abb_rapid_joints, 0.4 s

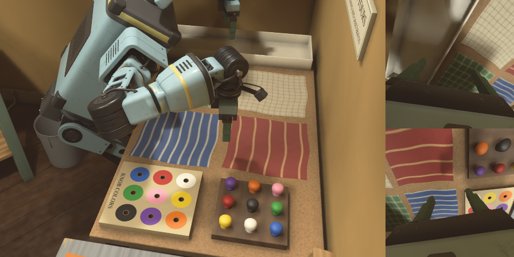R joints 83 111 -28 119 113 -101 30, 322 -499 953, 0 1 -100, -20 -98 -1, 74. L joints 148 19 -85 104 113 -97 87, 431 30 962, 0 0 -100, 0 -100 0, 110. Torso joints 263. Base. Camera 126 -1336 1730, 9 73 -67, 99 -13 -1
T_ROB_R: MoveAbsJ [83.1,110.7,-27.7,118.8,113.2,-101.0,29.6], vmax, fine, tool0;
T_ROB_R: g_MoveTo 74.5;
T_ROB_L: MoveAbsJ [147.6,18.9,-84.6,103.6,113.1,-96.7,87.1], vmax, fine, tool0;
T_ROB_L: g_MoveTo 110.0;
Set_torso [263.0];
Set_base [0.0,0.0,0.0];

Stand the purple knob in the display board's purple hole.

T_ROB_R: MoveAbsJ [84.6,113.7,-39.0,109.7,109.2,-95.2,19.2], vmax, fine, tool0;
T_ROB_R: g_MoveTo 64.5;
